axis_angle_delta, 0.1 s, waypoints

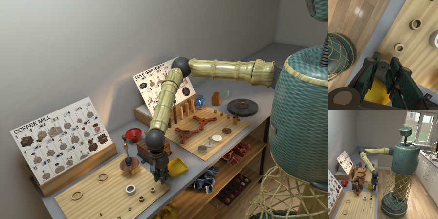R 695 -5 90, 0 -1 -100, 84 -55 0, 23. Base. Camera 585 813 968, 6 -85 -52, -99 0 -11

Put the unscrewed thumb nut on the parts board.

position: 0.0 0.0 -2.5; rotation: 0.01 -0.07 -1.00 8.0; gripper: 1.9
base: 0.0 0.0 0.0
